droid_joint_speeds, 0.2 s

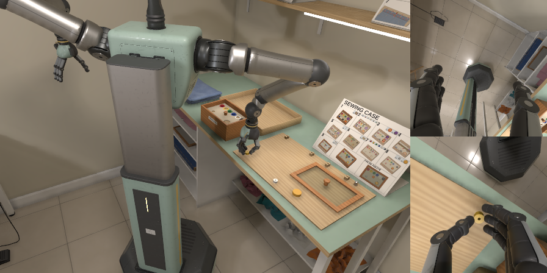R joints 67 82 -118 128 -47 -31 43, 243 -364 52, 0 1 -100, 15 99 1, 17, tips 0 -17 145, 23 15 146, 0 18 147, -23 15 146. L joints 43 138 -52 135 -67 24 -101, 199 526 370, 1 0 -100, 90 -43 1, 126, tips 0 76 145, 23 -74 147, 0 -74 147, -23 -74 147. Torso joints 858. Base. Camera -931 -437 917, 80 20 -56, 26 -97 2

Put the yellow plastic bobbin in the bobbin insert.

[0.34, 0.15, 0.35, 0.39, -0.80, 0.20, 0.52, 0.98, 0.000, -0.005, -0.002, 0.000, 0.000, 0.000, 0.000, 0.000, 0.000, 0.000, 0.000, 0.000, -0.01, -0.01, 0.01, 0.00, 0.00, 0.00, 0.01, 0.00, 0.000, 0.000, 0.000, 0.000, 0.000, 0.000, 0.000, 0.000, 0.000, 0.000, 0.000, 0.000, 0.000, 0.000, 0.000, 0.00]
